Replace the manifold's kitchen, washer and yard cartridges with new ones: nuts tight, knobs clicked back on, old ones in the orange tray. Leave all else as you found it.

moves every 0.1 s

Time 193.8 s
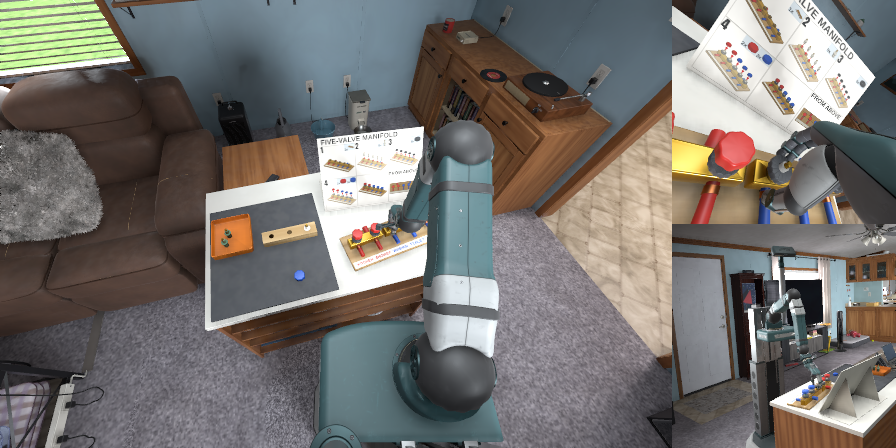C556 R555714391500600500512500599046t515518625i525581626m507578626e551577338 E500556

R524502507499505500500m498491498
R512501519500502500500i498493499m499498499
R495501517500499500500m500501501
R480501506500496500500i500499500m501503501
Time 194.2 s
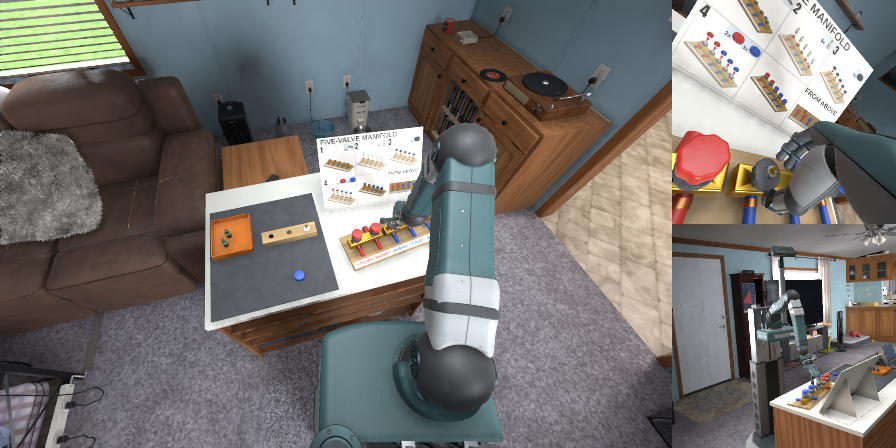C556 R557714396500600499513501599042t513517625i523574625m506574625e554579339 E500556

R473501503500494500500
R472500504501494500500t503503499i500501500
R478501492501496500500
R488501478500498500500t502503500
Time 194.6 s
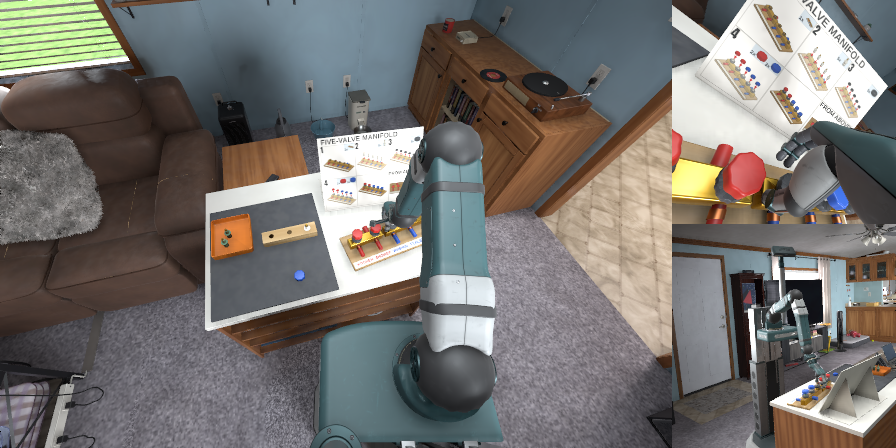C556 R547714394500600500506500600042t515519624i524575625m507575625e548579339 E500556

R505501481500501500500t501500500
R521501493500505500500t500500501
R530502497499507500500
R533502496499507500500m498492499
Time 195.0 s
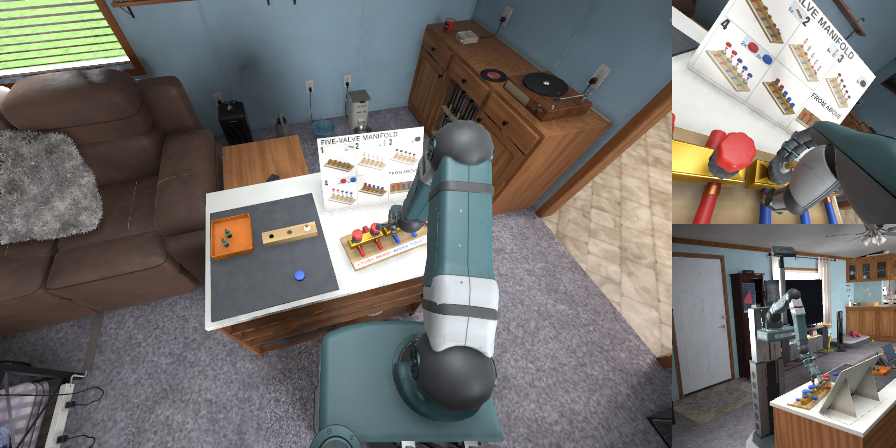C556 R555714391500600500512500599046t515519625i525581625m507579626e552577338 E500556

R525502506500505500500m498492499
R512502519500502500500i499493500m499497500
R494502518500498500500m500501500
R480501507500495500500i500499500
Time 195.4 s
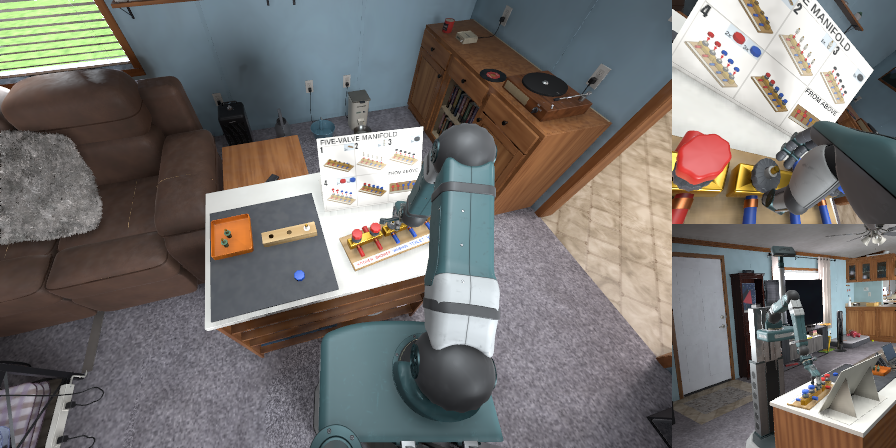C556 R557714396500600500513500599043t512517625i524574625m506575625e554579339 E500556

R473500503500494500500
R472500504500494500500t504503499i500501500
R478501493500496500500t504504499
R488502478
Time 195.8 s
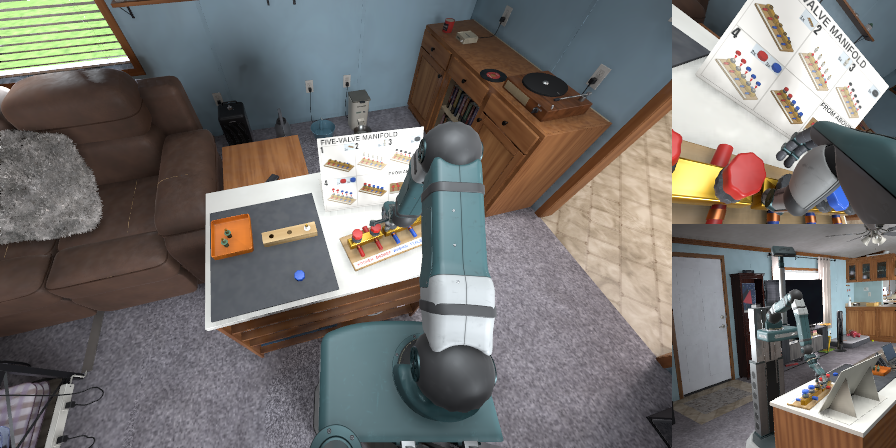C556 R547714394500600500506500600042t515519624i524575625m506576625e548579339 E500556

R505501481500502500500
R521501493500505500500t499499500
R531502497500507500500
R533502496500507500500m499493498
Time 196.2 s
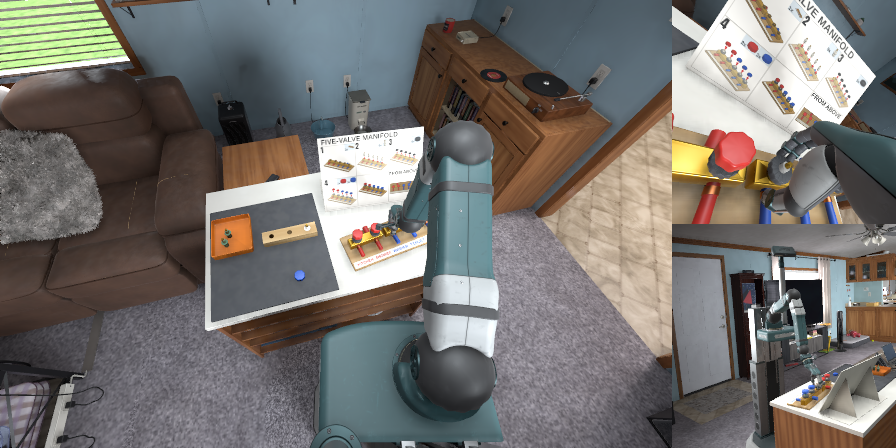C556 R555714391500600501512499599046t515518624i525580626m507578626e552578338 E500556

R524502506m499493499
R511502519i499493500m500498500
R495502517499498500500
R481501507500496500500i500499500m500501500
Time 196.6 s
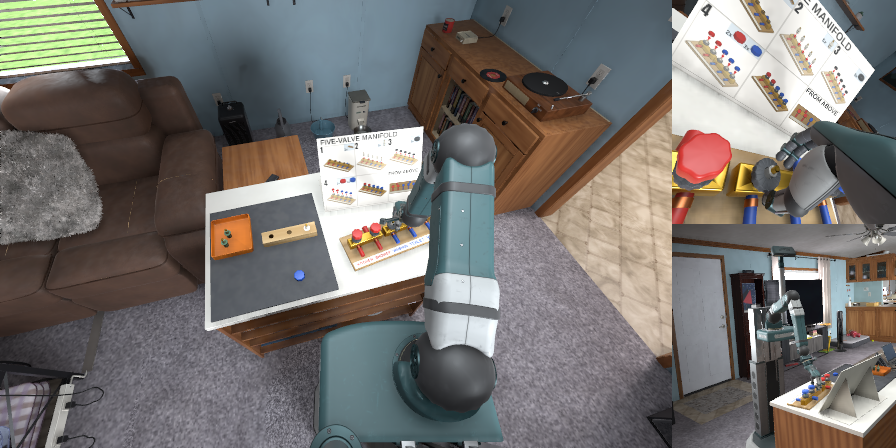C556 R557715396500600499513501599043t513517624i524574626m506574625e554579339 E500556

R473500503501495500500i500501500
R472500504500494500500t503503501
R478501492500495500500t504505500
R488501478
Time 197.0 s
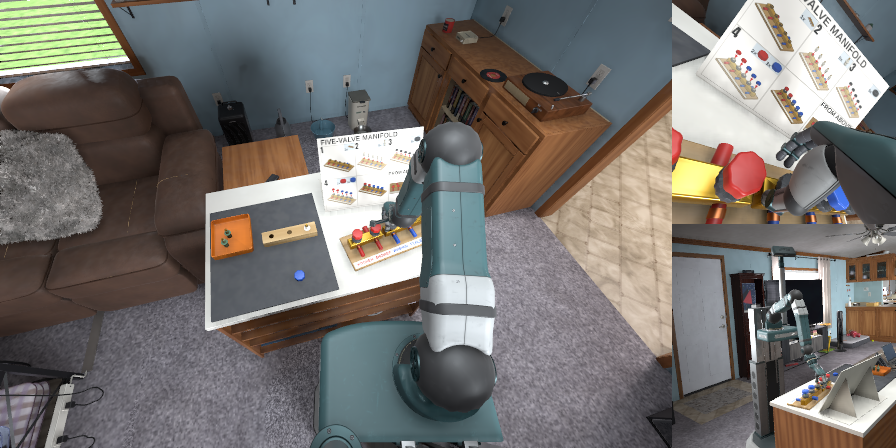C556 R547714394500600500505500600042t515518624i524575626m506575625e548579339 E500556

R505501481500502501500t500501500
R521501493500505500500
R531503497500507500500
R532503494499507500500t500499500m499492499
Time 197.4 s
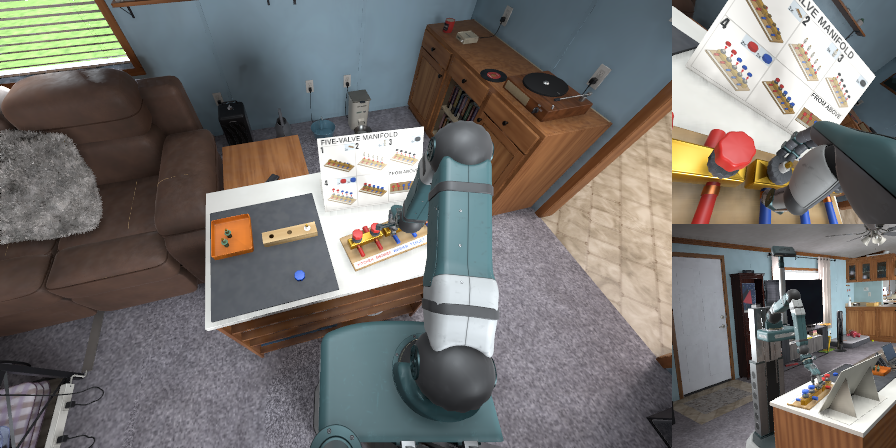C556 R555714391500600501512499599046t515519625i525581626m506578626e552578338 E500556

R521502493499505500500m499493499
R509501495i499493499m500498500
Ri499492499m500501500
Ri499491499
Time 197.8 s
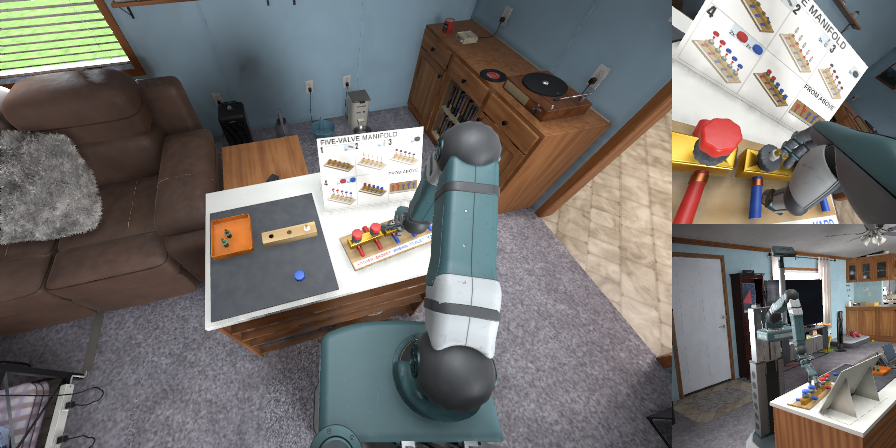C556 R559714390500600500515500599044t515518624i524580626m506575625e555578338 E500556

Ri499491499
Ri499491499
R499502499i499491499
Ri499491499
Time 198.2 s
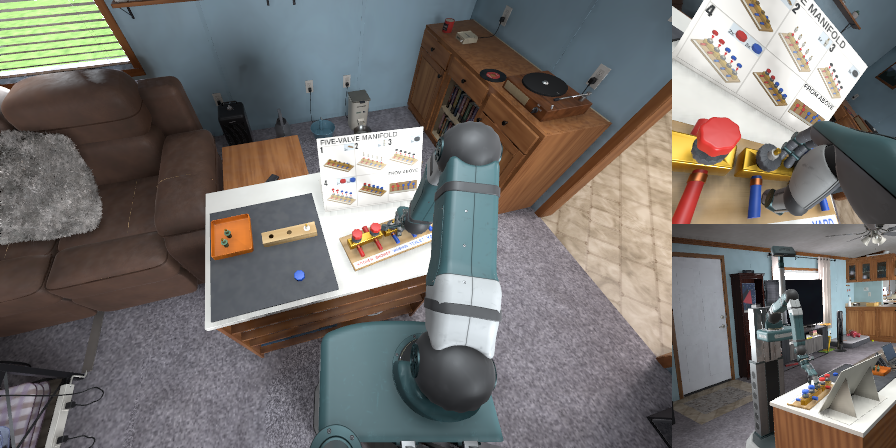C556 R559714390500600500515500599043t515518624i523577626m506575625e555578338 E500556

R499501501i500491499
R501501512
R501502522500499500500i500492498
R491501517500497500500i500497499
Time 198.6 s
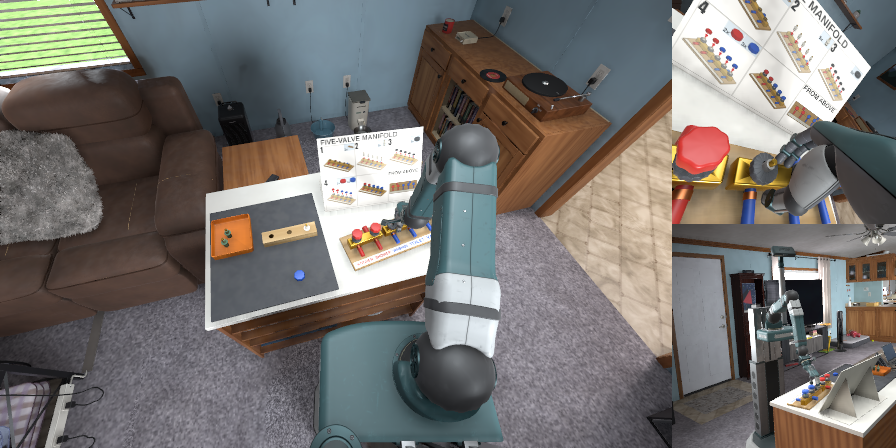C556 R559715396500600500515500599039t515518624i523568624m506575625e555579339 E500556

R479501506500495500500i500505501
R473501503500494500500i501507501
R472501504501495500500t503503500
R478501493501496500500t504504500
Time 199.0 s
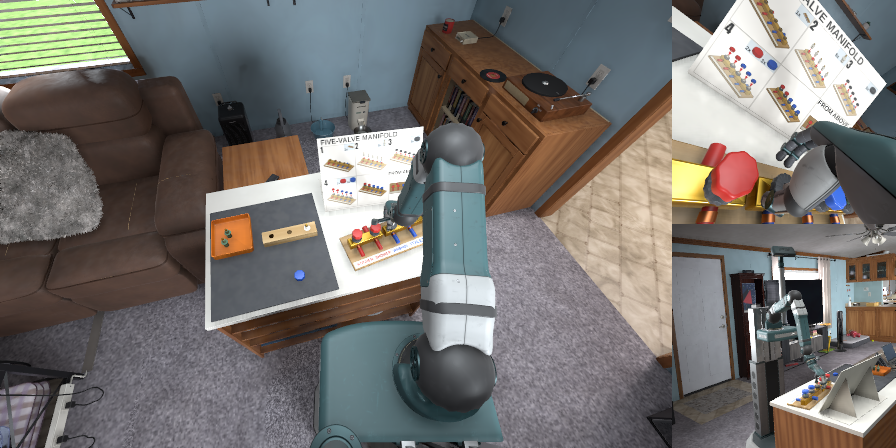C556 R549715397500600500507500600043t515517625i524575625m506575625e549580340 E500556

R488501478500498500500t502503500
R506500481500502500500t500501500
R521501493500505500500t499500500
R530503497499507500500
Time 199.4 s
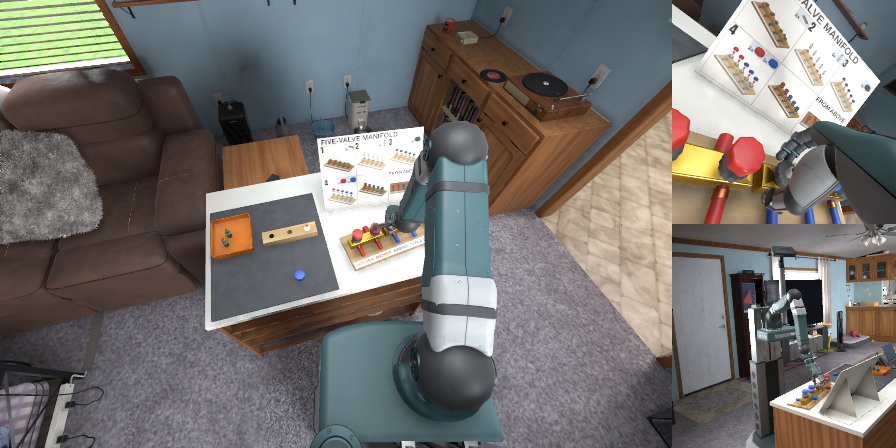C556 R552714392500600501510499600045t515519624i525576625m507582626e550578339 E500556

R532503496499507500500m499492499
R524502506499505500500m499493499
R512502519i498494500m500498500
R495502517500498500500m500501500
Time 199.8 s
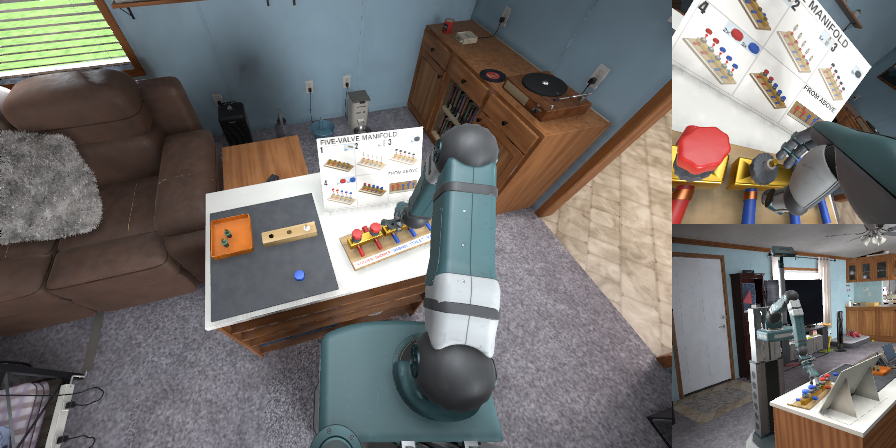C556 R559715396500600500515500599041t515518625i524575625m506574625e555579339 E500556

R480501506500495500500
R473500503501494500500t501500500i500501500
R472501504501494500500t504502500i500501500
R478501493500496500500t505504500
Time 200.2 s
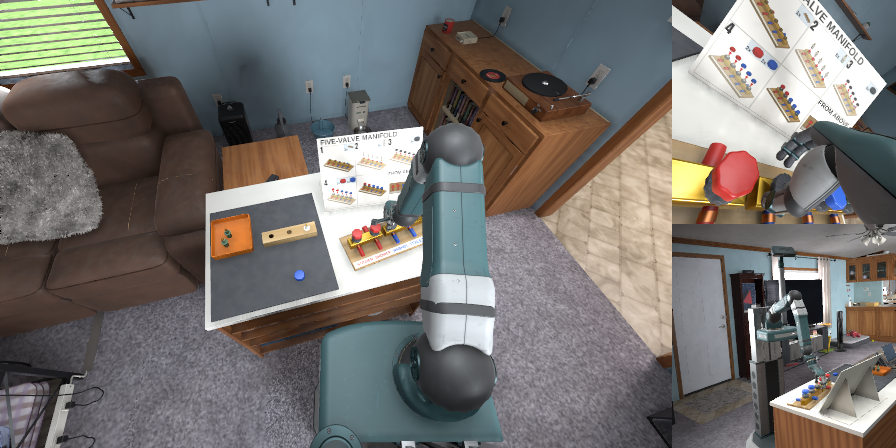C556 R549715397500600500506500600043t515517625i524575625m506576625e549580340 E500556

R488501478500498500500t502503500
R505501481500502500500t500501500
R521501493500505500500
R531503497499507500500
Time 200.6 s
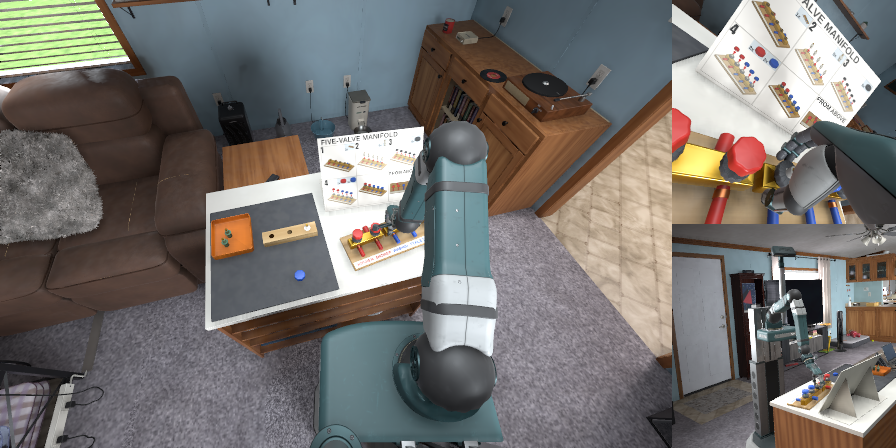C556 R552714392500600500510500600045t515519625i524576625m508582626e550578339 E500556

R533502496499507500500m498493499
R524502506500505500500i499496500m499493499
R511502519500502500500i499493500m500497500
R494502517500498500500m501500500
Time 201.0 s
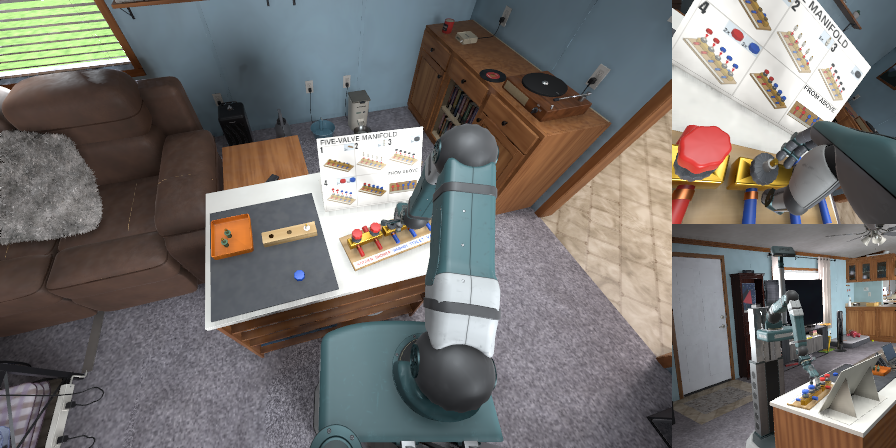C556 R559715396500600500515500599041t515519624i524575626m506574625e555580339 E500556

R480501507500495500500i500499500m500501500
R473500503500494500500t501500500i500501500
R472500504500494500500t504502500
R478501493500496500500t504504500
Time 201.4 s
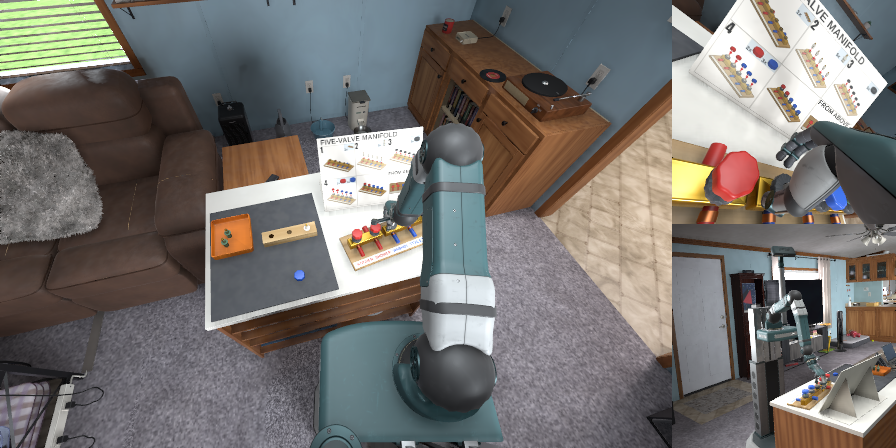C556 R549715397500600500506500600043t515517625i524575626m506575625e549580340 E500556

R488502478
R506501481501502500500t500501500
R521501493500505500500
R530502497499507500500
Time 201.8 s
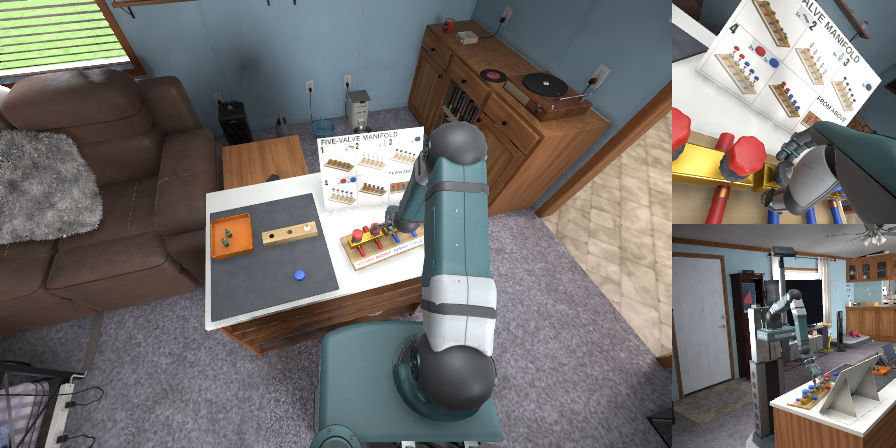C556 R552715392500600500510500600045t515518625i524576626m507582626e550578339 E500556

R532502496500507500500m499492499
R524502506500505500500m499493499
R512502519i499493499m500498500
R495501517500498500500
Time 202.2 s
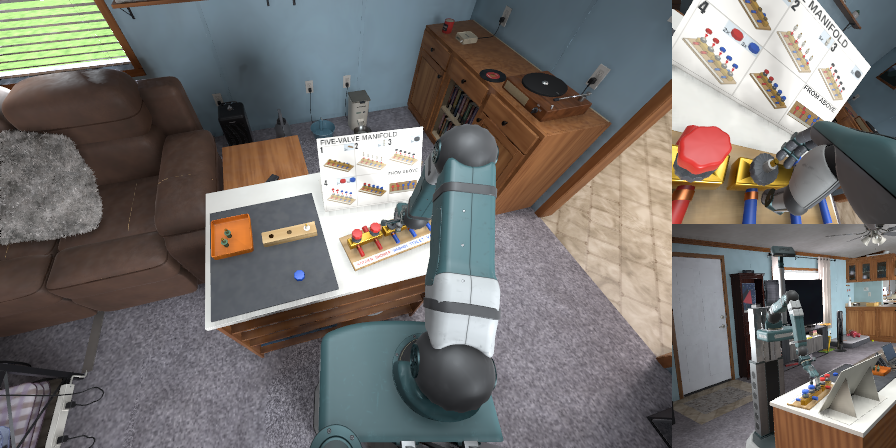C556 R559715396500600500515500599041t515518625i524575625m506574625e555580339 E500556

R481501506500495500500i500499500m500501500
R473501503500494500500i500501500
R472501504500494500500t504502500m500501500
R478501493500495500500t504504500
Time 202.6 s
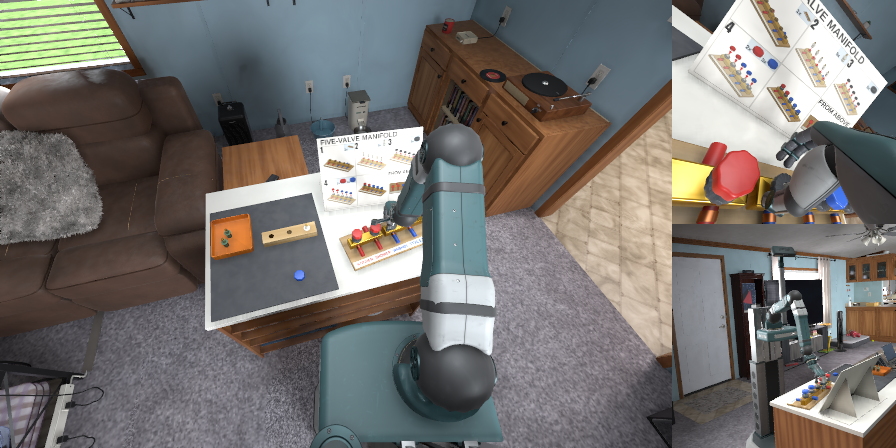C556 R549715397500600500507500600043t515517625i524575625m506575625e549580340 E500556

R488501478
R505501481501502500500t500501500
R521501493500505500500
R531503497499507500500
